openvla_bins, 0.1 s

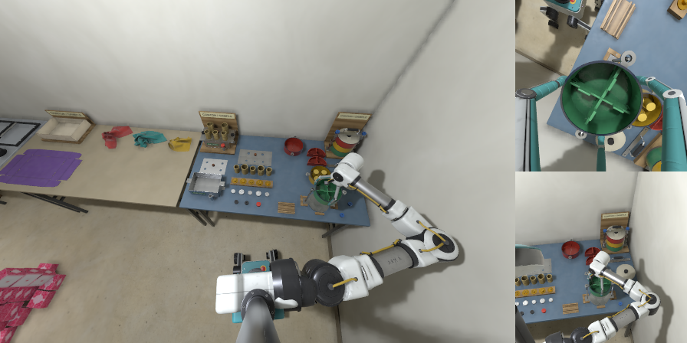R 408 115 995, 0 51 86, 11 -85 51, 143, tips 0 -77 200, 67 40 200, -68 40 200. Base. Head -4 59. Camera 1103, -1 -51 -86

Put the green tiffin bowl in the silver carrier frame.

128 129 130 128 128 128 188 128 128 128 128 128 128 128 128 128 128 128 128 128 128
